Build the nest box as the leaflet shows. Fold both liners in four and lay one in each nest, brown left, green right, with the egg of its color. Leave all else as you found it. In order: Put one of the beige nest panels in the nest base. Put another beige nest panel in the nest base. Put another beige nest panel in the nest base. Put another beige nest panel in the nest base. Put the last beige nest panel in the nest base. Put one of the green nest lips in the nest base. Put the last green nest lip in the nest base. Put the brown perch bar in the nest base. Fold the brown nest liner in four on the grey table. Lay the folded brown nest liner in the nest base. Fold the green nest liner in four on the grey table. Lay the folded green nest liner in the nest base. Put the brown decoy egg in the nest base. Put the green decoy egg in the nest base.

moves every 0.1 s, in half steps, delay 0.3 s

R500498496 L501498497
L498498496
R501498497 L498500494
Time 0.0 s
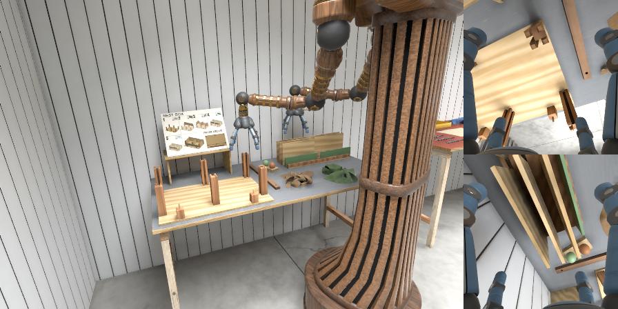C517 R611607727500600500422500437195t500390679i609500679m500609679r391500679e707544685 L512607641500600500578500563196t500610679i610500679m500390679r390500679e612544611

L494500492500498500500
L491498489
L485498485501496502500
L481498482501494502500e483506496
L478498479499494503500e478508494
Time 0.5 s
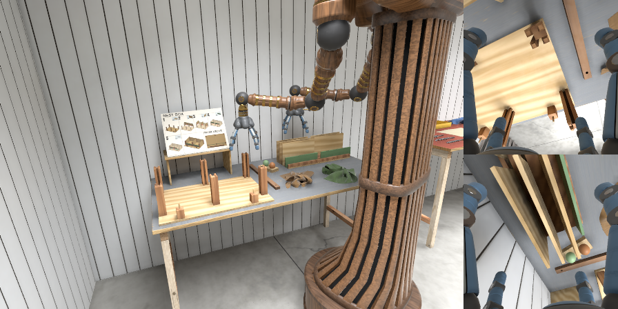C517 R611607727500600500422500437195t500390679i609500679m500609679r391500679e707545685 L512607641500600499578500563196t500610679i610500679m500390679r390500679e612544611

L474496474499494503500e476508495
L472496469499492503500e474508496
L468498466499492503500e472508495
L465496463499490503500e468508492
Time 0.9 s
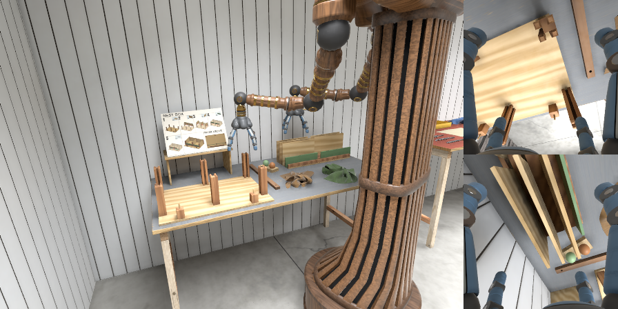C517 R611607727500600500422500438195t500390679i609500679m500609679r391500679e707544685 L508607638499600499575502566196t500610679i610500679m500390679r390500679e609545610

L462496457499490503500e467510490
L461496454497488503500e467512488
L459496450497488503500e466514486
L458496446498488505500e463514485
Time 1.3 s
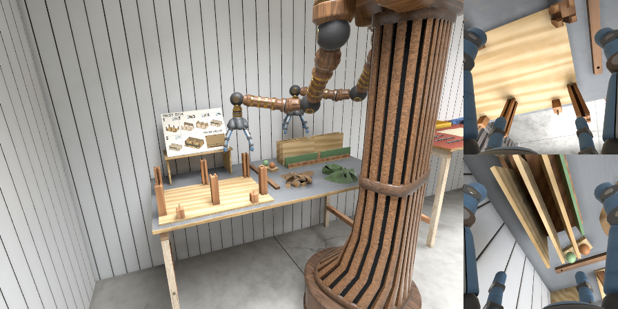C517 R611607727500600500422500438195t500390679i609500679m500609679r391500679e707544685 L501606631497600498571504571196t500610679i610500679m500390679r390500679e604547608

L456496443498486505500e464516482
L456496436497484503500e461516480
L457496434497484503500e460516478
L457496429498484505500e461516475
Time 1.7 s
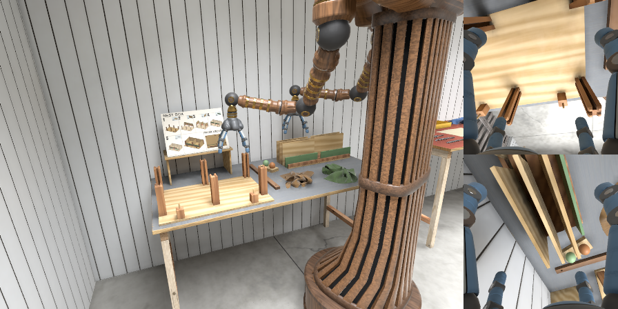C517 R611607727500600500422500438195t500390679i609500679m500609679r391500679e707545685 L492606621495600496564507577196t500610679i610500679m500390679r390500679e597550605

L457496425498484505500e462516473
L459496419495484504500e461518469
L460498417495482504500e460520467
L462498416495482504500e462520466
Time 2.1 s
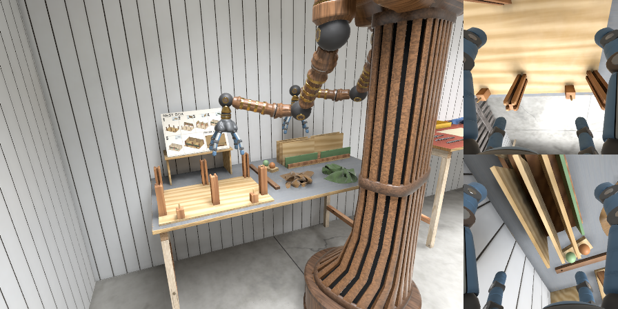C517 R611607727500600500422500438195t500390679i609500679m500609679r391500679e707545685 L482605606492599493554510584196t500610679i610500679m500390679r390500679e589554600

L465498413496482506500e465518463
L469498407495482504500e465518458
L474498402495480504500e466520456
L478498401495480504500e468520455
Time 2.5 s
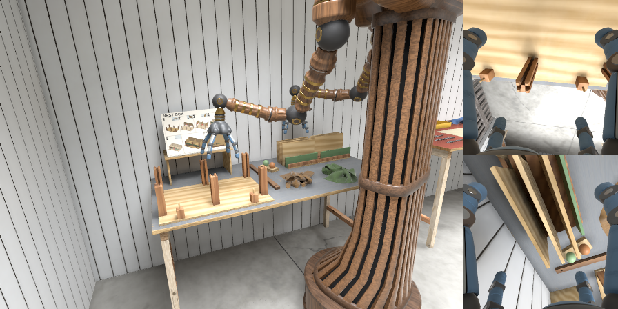C517 R611607727500600500422500438195t500390679i609500679m500609679r391500679e707545685 L472604587491599488540515590196t500610679i610500679m500390679r390500679e579560590

L482498401495480504500e472520453
L486500400494480502500e475518450
L491502397494480502500e476518449
L497504395494480502500e482520447
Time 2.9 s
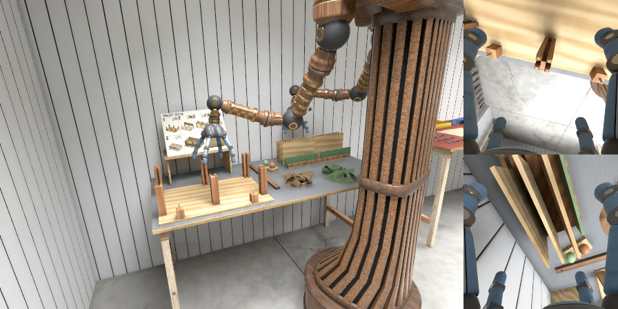C517 R611607727500600500422500438195t500390679i609500679m500609679r391500679e707545685 L467604568490598483528519594196t500610679i610500679m500390679r390500679e574563582

L501504395494478502500e486520445
L506502396494478502500e488518446
L510502396493480503500e491516447
L517502395492478501500e495516448
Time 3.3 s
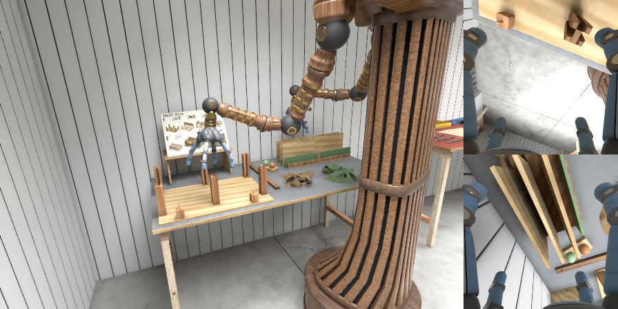C517 R611607727500600500422500437195t500390679i609500679m500609679r391500679e707545685 L465604546492597478512523597196t500610679i610500679m500390679r390500679e569568571

L520502394492478501500e495514448
L522500393493478503500e499514451
L524498397493478503500e502512454
L526496398491478504500e503510455
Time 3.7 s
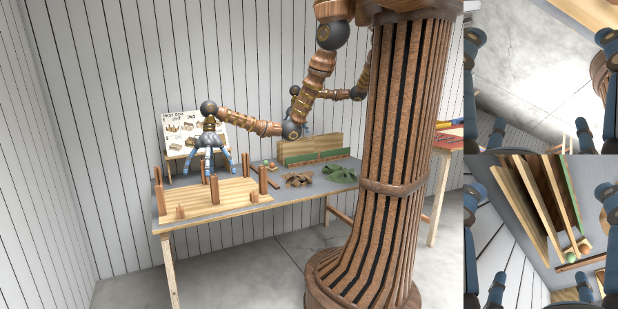C517 R611607727500600500422500438195t500390679i609500679m500609679r391500679e707545685 L467605523495596472496528596196t500610679i610500679m500390679r390500679e567572558

L527494400491478504500e504508457
L527492406491480504500e503508462
L528492412493482503500e502506464
L525492420493484505500e504506468
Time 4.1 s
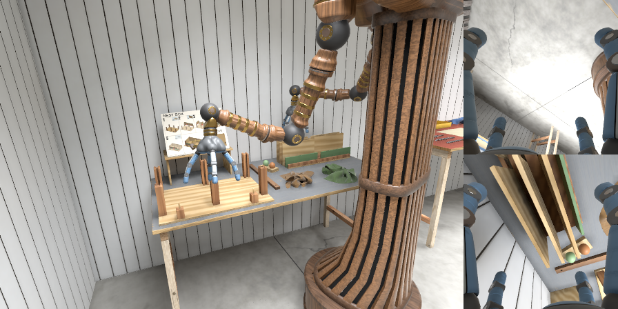C517 R611607727500600500422500438195t500390679i609500679m500609679r391500679e707544685 L472605500498594466479533592196t500610679i610500679m500390679r390500679e568575547

L522494430495486504500e505504470
L521496441497490503500e505504470
L517498454e504504472
L515500463503498501500e503504477
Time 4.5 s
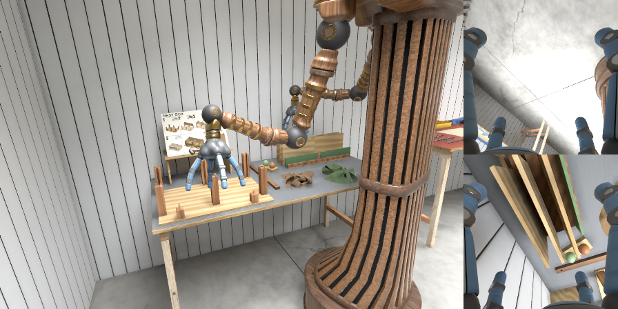C517 R611607727500600500422500438195t500390679i609500679m500609679r391500679e706544685 L477603480501592461465537586196t500610679i610500679m500390679r390500679e568576539

L512502471504500500500e503502477
L510504476505502502500e505502476
L509506481507502501500e506502478
L509506485507504501500e505502481
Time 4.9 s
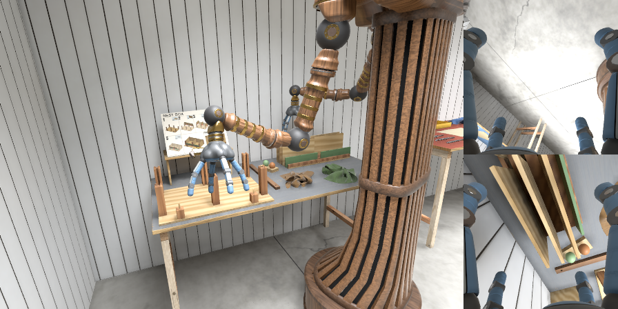C517 R611607727500600500422500438195t500390679i609500679m500609679r391500679e706544685 L481603469502592461460536584196t500610679i610500679m500390679r390500679e569577531

L508506488506504500500e505502481
L509508490506504500500e505502481
L511510489509504501500e507502482
L513510490509504501500e508502483
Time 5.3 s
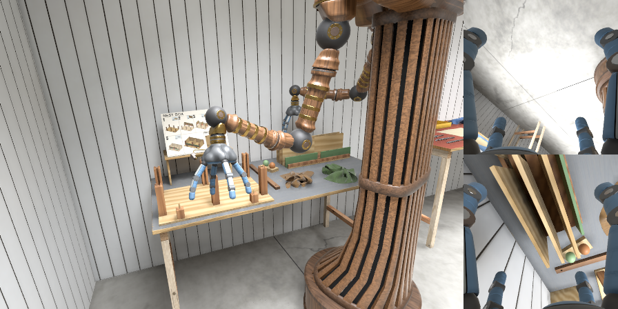C517 R611607727500600500422500438195t500390679i609500679m500609679r391500679e706544685 L482605465501594465462532587196t500610679i610500679m500390679r390500679e570577528

L513508490508504499500e509500485
R502498499 L512508493508504499500e507500486
L513510495509504501500e508502488
L513510495509504501500e510504487
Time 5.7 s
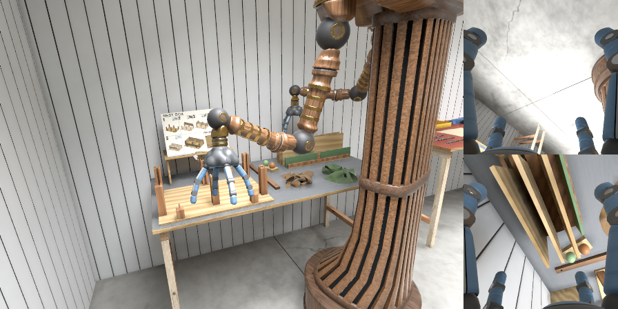C517 R610607727500600500422500438195t500390679i609500679m500609679r391500679e706545685 L484607463500596470465528589196t500610679i610500679m500390679r390500679e572578524

L512508497506504500500e510502487
L514510496506504500500e509500490
L514510498508504499500e509502492
L514510498509504501500e509502490
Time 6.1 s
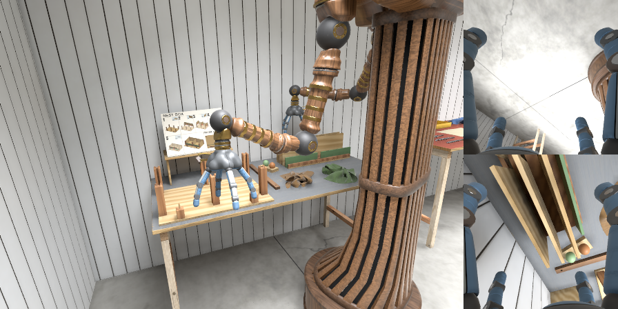C517 R610607727500600500422500438195t500390679i609500679m500609679r391500679e706544685 L486609463500597476468522592196t500610679i610500679m500390679r390500679e574578521

L513508499509502501500e509502492
L512508502508502499500e508500492
L512508502506504500500e508500494
L512508502506504500500e508502494
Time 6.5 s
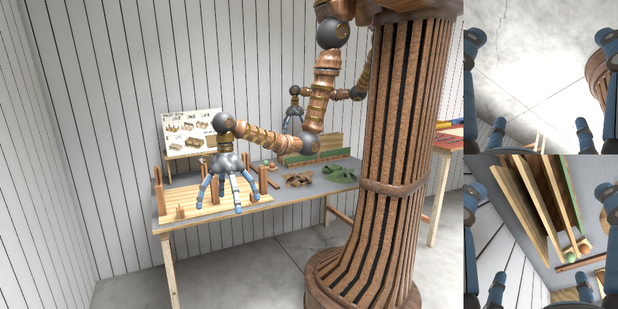C517 R610607727500600500422500438195t500390679i609500679m500609679r391500679e706544685 L489612462500598482471517594196t500610679i610500679m500390679r390500679e577579518

L510508504506504500500e507502495
L512508503506502500500e507502495
L510506504509502501500e507500497
L510506504507504501500e506500498
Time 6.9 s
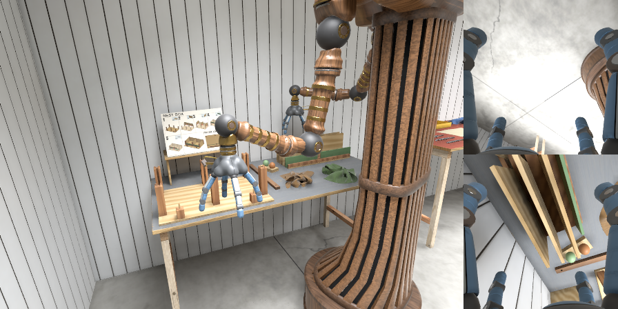C517 R610607727500600500422500438195t500390679i609500679m500609679r391500679e706544685 L491614463500599487473513595196t500610679i610500679m500390679r390500679e578579517

L509506505506504500500e506500498
L509506505506502500500e505502496
L509504505506502500500e503500497
L509504505504504500500e504500498
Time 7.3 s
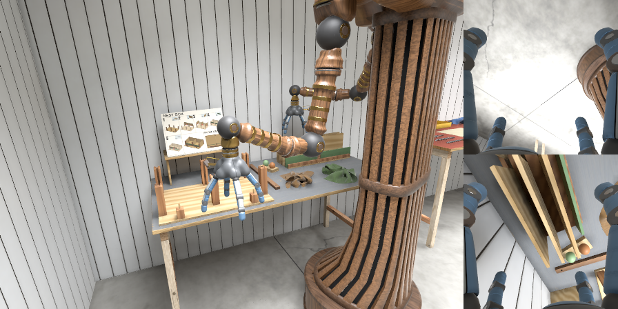C517 R610607727500600500422500438195t500390679i609500679m500609679r391500679e706544685 L493616465499600492475508597196t500610679i610500679m500390679r390500679e580579516

L506502504504502500500e504500498
L506502504504502500500e501500497
L505502502e501500497
L505502502502502499500
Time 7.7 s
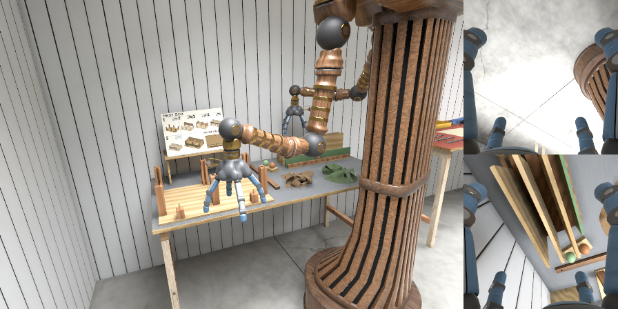C517 R610607727500600500422500438195t500390679i609500679m500609679r391500679e706544685 L494617466500600496478504597196t500610679i610500679m500390679r390500679e581579515

L505502502504502500500
hold
L503500501
hold
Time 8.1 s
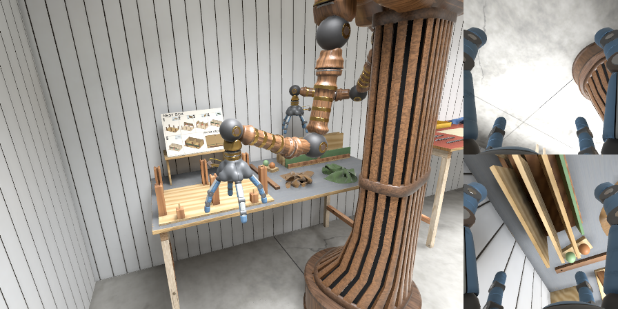C517 R610607727500600500422500438195t500390679i609500679m500609679r391500679e706544685 L495618467500600498479502598196t500610679i610500679m500390679r390500679e582579515

hold
hold
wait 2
L504498498
hold
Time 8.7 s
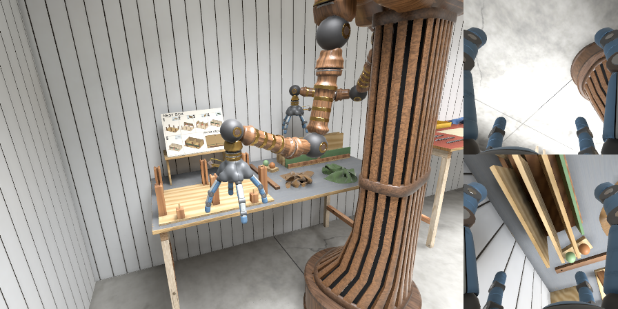C517 R610607727500600500422500438195t500390679i609500679m500609679r391500679e706544685 L495618468500600500479500598196t500610679i610500679m500390679r390500679e582579515

L504498498
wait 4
R504498500 B500501500
R506498500 B501502500
R506498500 B501502500
R507500501 B501503500
R510500502 B501504500
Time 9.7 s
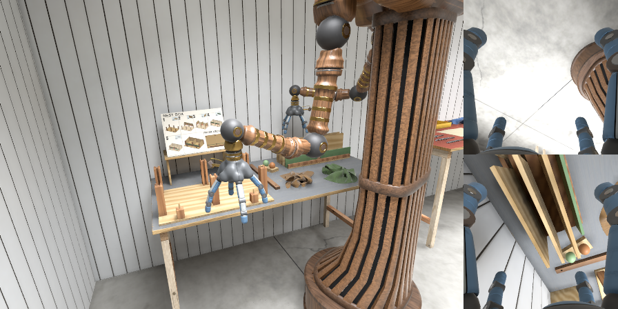C517 R611607727500600500422500438195t500390679i609500679m500609679r391500679e706544685 L495618467500600500479500598196t500610679i610500679m500390679r390500679e582579515

R512498502 B502505500
R513498499 B502505500
R513500501 B502505500
R514500503 B502506500
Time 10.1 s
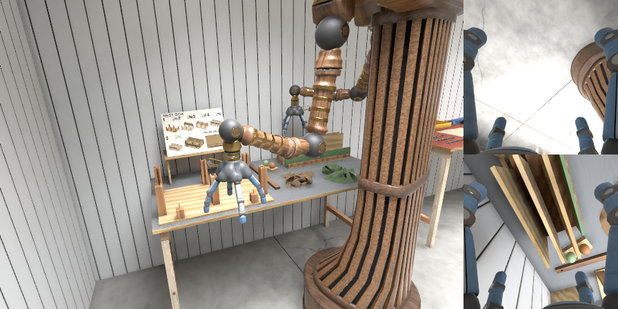C517 R611607727500600500422500438195t500390679i609500679m500609679r391500679e706544685 L494618467500600500479500598196t500610679i610500679m500390679r390500679e581579515

R517498504 B503507500
R517498504 B503507500
R517498504 B503508500
R519500505 B503509500
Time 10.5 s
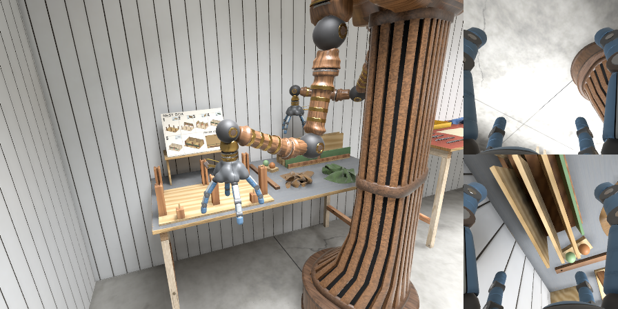C517 R611607727500600500422500438195t500390679i609500679m500609679r391500679e705545683 L491618466500600500479500598196t500610679i610500679m500390679r390500679e579579514

R521498504 B504509499
R521498504 B504509500
R522498506 B504510500
R525500507 B504511500
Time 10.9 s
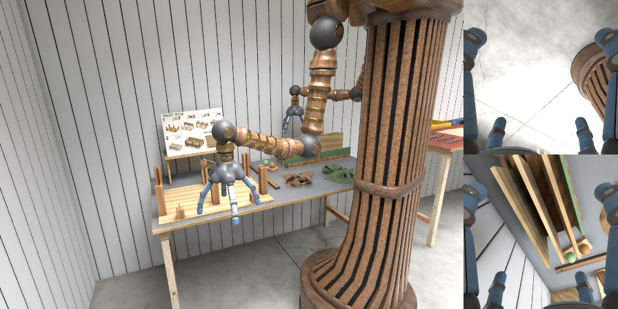C517 R611607727500600500422500438195t500390679i609500679m500609679r391500679e705545681 L488618465500600500480500598196t500610679i610500679m500390679r390500679e575579513

R526498506 B504511499
R525498507 B504512500
R527498508 B505512500
R526498506 B505513500
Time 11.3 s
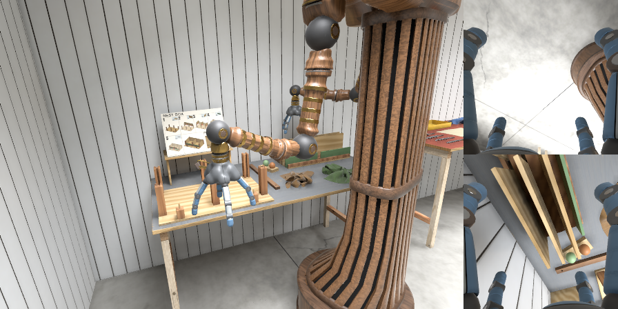C517 R611607727500600500422500438195t500390679i609500679m500609679r391500679e703545678 L482618464500600500480500598196t500610679i610500679m500390679r390500679e569579511

R527500508 B505513500
R529500507 B505513500
R531498506 B505513500
R532498508 B506514500
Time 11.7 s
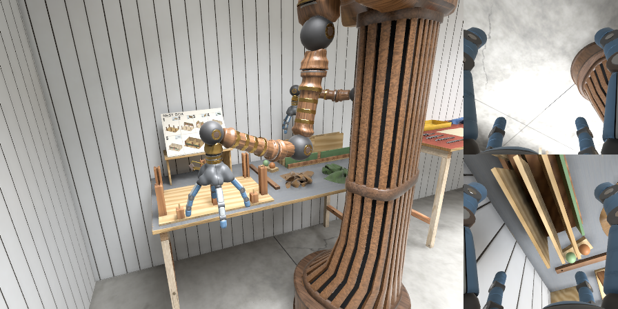C517 R611607727500600500422500438195t500390679i609500679m500609679r391500679e702545676 L477618462500600500480500598196t500610679i610500679m500390679r390500679e565579510

R532498508 B506515500
R532498508e520492500 B506515499
R532498508 B505515499
R532498508 B506515500
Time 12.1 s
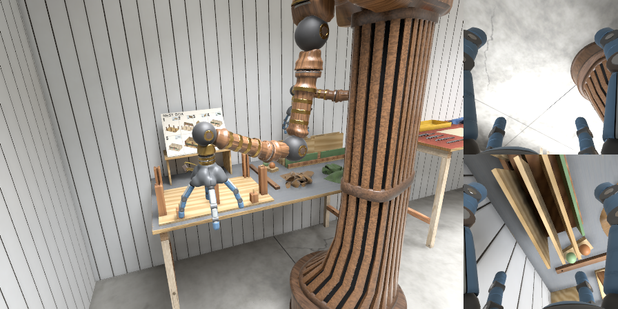C517 R612607728500600500422500438195t500390679i609500679m500609679r391500679e700546672 L471618460500600500480500598196t500610679i610500679m500390679r390500679e559579508

R534498509 B506516500
R534498509 B506516500
R534500509 B506516500
R534498509 B506516500
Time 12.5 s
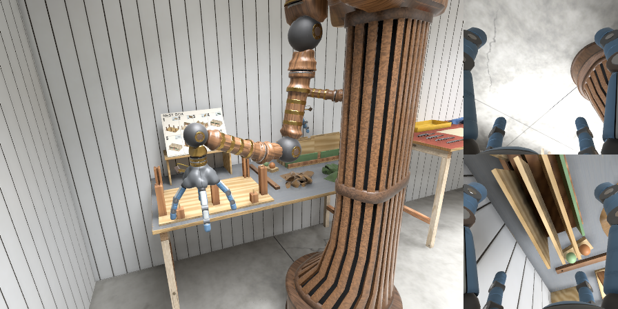C517 R612607727500600500422500438195t500390679i609500679m500609679r391500679e698545669 L464618458500600500480500598196t500610679i610500679m500390679r390500679e552579506

R534498509 B506516500
R534498509 B506516500
R536498509 B506516500
R536498509 B506516499
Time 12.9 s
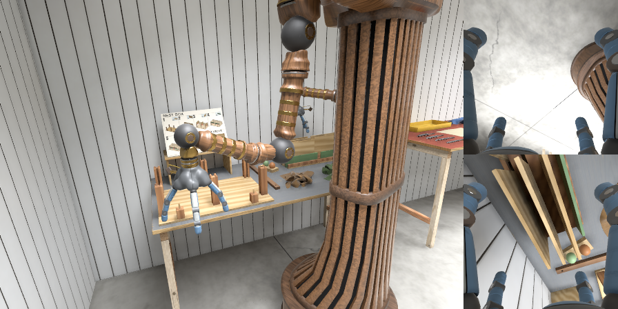C517 R612607728500600500422500438195t500390679i609500679m500609679r391500679e696544665 L457618456500600500480500598196t500610679i610500679m500390679r390500679e545579503

R534500509 B507516499
R534500509 B507516500
R533498510 B506516500
R534498509 B506516500
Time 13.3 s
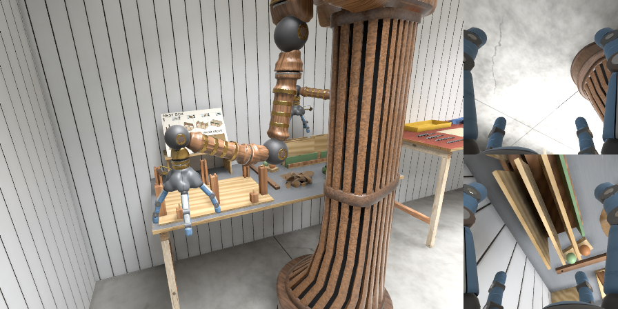C517 R613607728500600500422500438195t500390679i609500679m500609679r391500679e693544661 L450618454500600500480500598196t500610679i610500679m500390679r390500679e538579501

R536498509 B506516500
R534498508 B506516500
R532498508 B506516500
R532498508 B506516499
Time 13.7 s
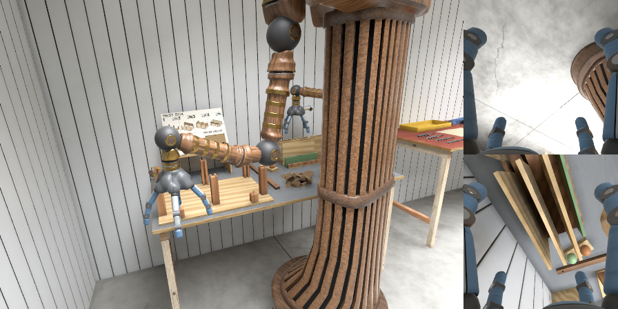C517 R613607728500600500422500438195t500390679i609500679m500609679r391500679e689543657 L442618452500600500480500598196t500610679i610500679m500390679r390500679e530579499

R532498508e517490499 B506515499
R534498508 B506515500
R534498508 B506515500
R532498508 B505515500
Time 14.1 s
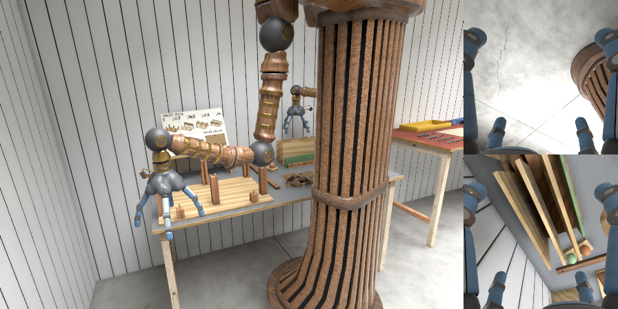C517 R613607728500600500422500438195t500390679i609500679m500609679r391500679e686543653 L435618450500600500480500598196t500610679i610500679m500390679r390500679e523579497

R530498509 B505514500
R529498507 B505514500
R528498505 B506513500
R526498506 B505513500
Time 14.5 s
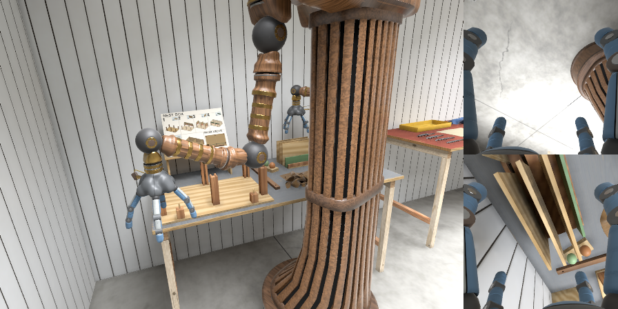C517 R613607728500600500422500438195t500390679i609500679m500609679r391500679e683541650 L429618448500600500480500598196t500610679i610500679m500390679r390500679e516580495

R527500508 B505513500
R526500506 B505513499
R526498504 B505512499
R524498505 B504511500
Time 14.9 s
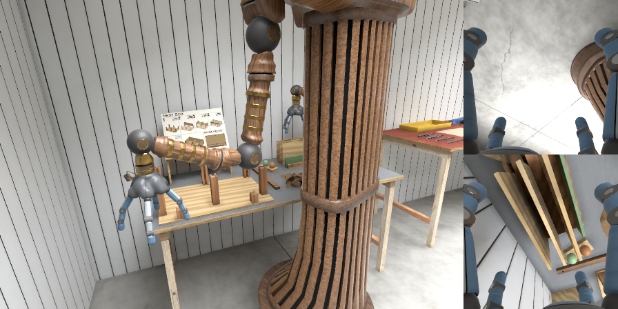C517 R613607728500600500422500438195t500390679i609500679m500609679r391500679e679540647 L423618446500600500480500598196t500610679i610500679m500390679r390500679e510580493

R524498505 B504511500
R524498505 B504510500
R521498504 B504510500
R519498505 B504509500
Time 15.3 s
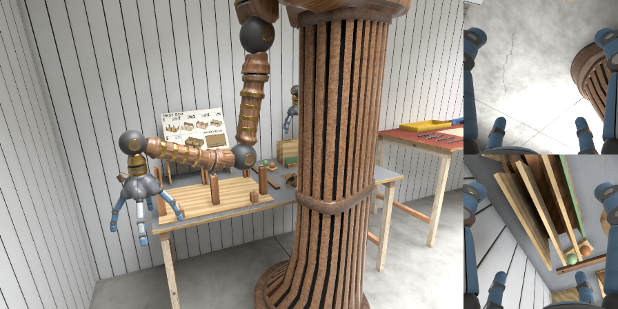C517 R613607728500600500421500438195t500390679i609500679m500609679r391500679e675539644 L417618444500600500480500598196t500610679i610500679m500390679r390500679e504580491

R519498505 B503509500
R517498504 B503508500
R516498502 B503508500
R516496502 B503507500
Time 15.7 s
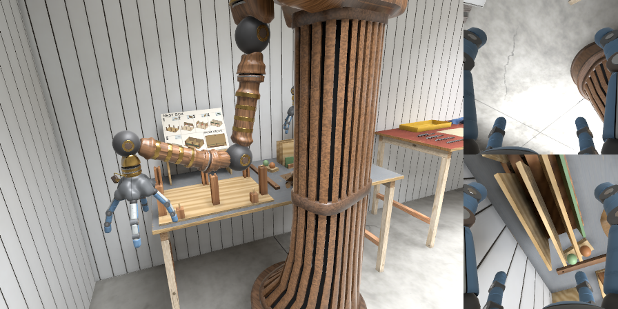C517 R614607728500600500421500438195t500390679i609500679m500609679r391500679e673539642 L413618443500600500480500598196t500610679i610500679m500390679r390500679e500580490

R514498503 B502507500
R513498501 B502506500
R511498500 B502505500
R509498501 B502504500
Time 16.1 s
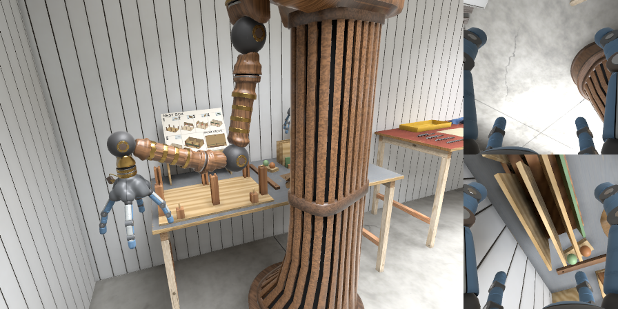C517 R614607728500600500422500438195t500390679i609500679m500609679r391500679e671538641 L409618442500600500480500598196t500610679i610500679m500390679r390500679e497580489

R509498501 B502504500
R509498501 B501503500
R506498500 B501503500
R504498498
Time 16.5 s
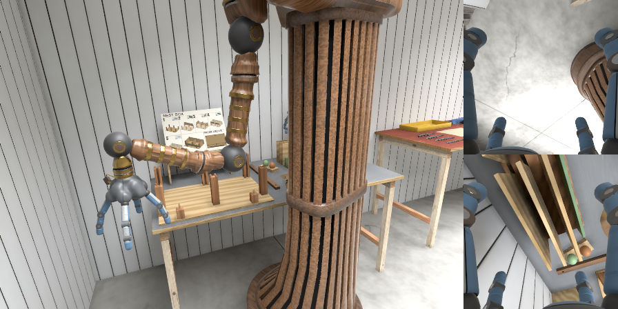C517 R614607728500600500422500438195t500390679i609500679m500609679r391500679e669538640 L407618441500600500480500598196t500610679i610500679m500390679r390500679e494580488

hold
B500500500
hold
hold
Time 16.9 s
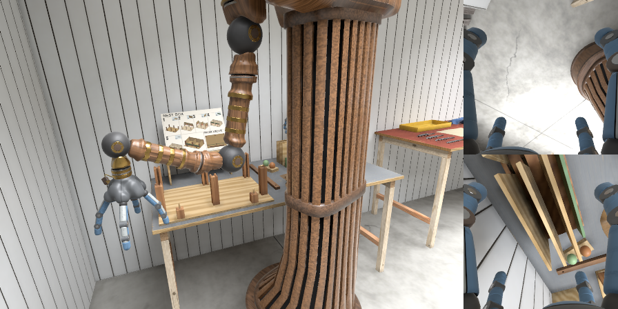C517 R614607728500600500421500438195t500390679i609500679m500609679r391500679e668538639 L406618441500600500480500598196t500610679i610500679m500390679r390500679e493580488

R501498497
hold
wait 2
L501502497
Re499504503 L501506497e500506500
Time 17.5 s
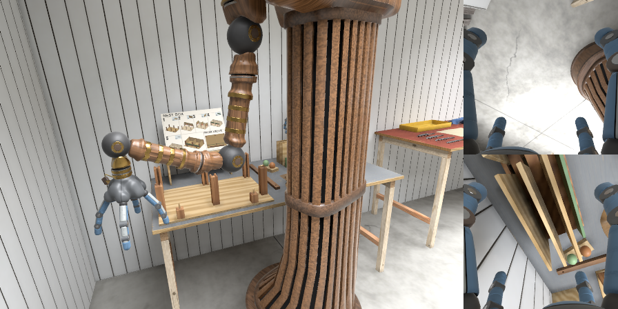C517 R614607728500600500421500438195t500390679i609500679m500609679r391500679e668538639 L406618441500600500480500598196t500610679i610500679m500390679r390500679e493580488

R501496497e502508504 L499512498e500514500
Re502512506 L499518498e498518501
Re502514506 L499522498e498522501
Re503516507 L501528497e500528500
Re506520508 L501532497e500532500
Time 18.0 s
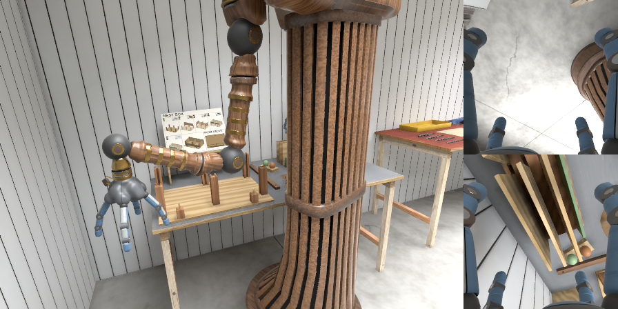C517 R614607728500600500421500438195t500390679i609500679m500609679r391500679e669538639 L406620441500600500480500598196t500610679i610500679m500390679r390500679e493581488

Re506522508 L501534497e500536500
Re505524511 L499536498e499538498
R499496498e505524511 L499540498e500540500
Re505524511 L501542497e500540500
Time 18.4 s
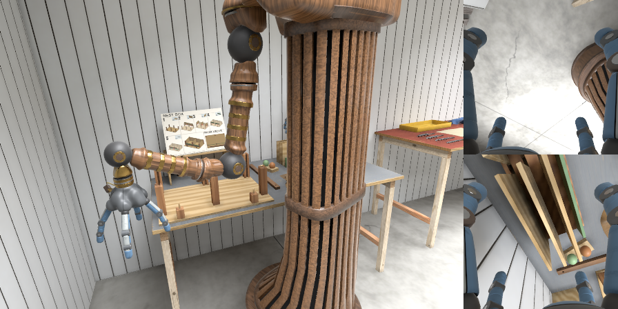C517 R614607728500600500421500438195t500390679i609500679m500609679r391500679e670542640 L406626441500600500480500598196t500610679i610500679m500390679r390500679e493587488

Re505524511 L501542497e500540500
Re505524511 L501542497e500540500
Re503524512 L499542498e500540500
Re503524512 L499542498e498540501
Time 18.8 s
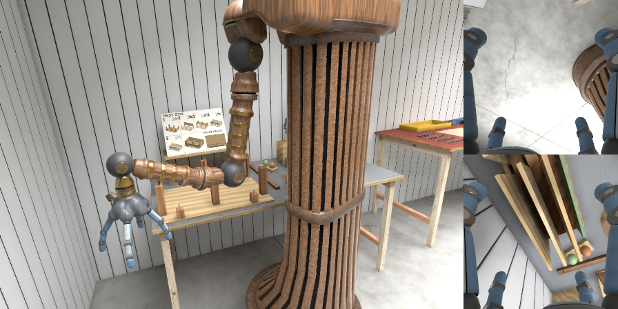C517 R614607728500600500421500438195t500390679i609500679m500609679r391500679e671548642 L406635441500600500480500598196t500610679i610500679m500390679r390500679e493595488

Re503524512 L499538498e498540501
Re503524512 L501534497e497540499
R501500497e502520510 L501530497e499534498
Re501516508 L499526498e500528500
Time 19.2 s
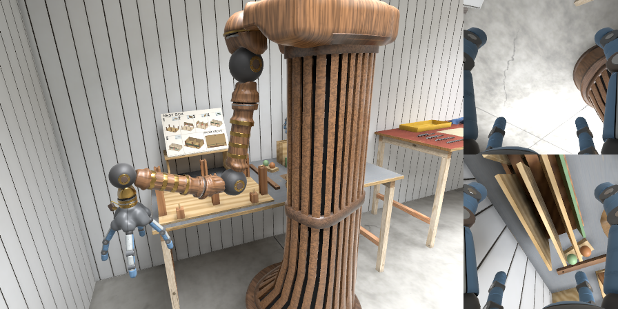C517 R614607728500600500421500438195t500390679i609500679m500609679r391500679e673553644 L406644441500600500480500598196t500610679i610500679m500390679r390500679e493604488

Re501512508 L499522498e498522501
L501518497e500516500
L501512497e500510500
hold
